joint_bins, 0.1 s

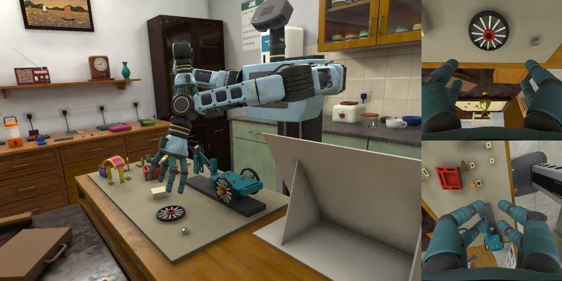R joints 110 70 -83 127 -67 102 77, 353 -231 288, 2 9 -100, -96 27 0, 18, tips 18 -18 131, 19 17 131, -19 17 131, -19 -17 131. L joints 91 16 -101 67 -105 66 145, 645 64 120, 40 0 -91, 2 100 1, 98, tips 19 57 131, 19 -57 131, -19 -57 131, -19 57 131. Torso joints 711. Base. Camera 978 714 404, -60 -77 -23, -78 62 -6

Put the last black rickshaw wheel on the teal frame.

128 127 128 128 128 128 129 43 128 128 128 128 128 128 128 128 128 128 128 128 128 129 128 128 128 128 128 226 128 128 128 128 128 128 128 128 128 128 128 128 128 128 124 128
